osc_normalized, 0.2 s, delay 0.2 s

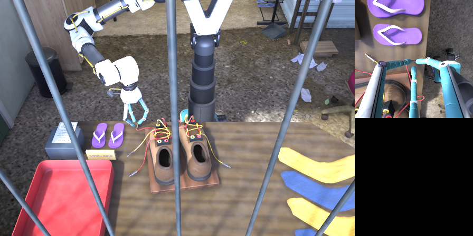R 344 -375 838, 0 0 -100, -79 62 0, 15, tips 0 -14 200, 12 7 199, -12 7 200. Base. Camera 1298 -304 1835, -69 8 -72, 14 99 -2

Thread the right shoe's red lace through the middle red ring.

[-0.004, -0.003, 0.002, -0.002, 0.001, 0.504, 0.82, 0.000, 0.000, 0.000, 0.000, 0.000, 0.000, 0.000, 0.000, 0.000, 0.000, 0.000, 0.000]
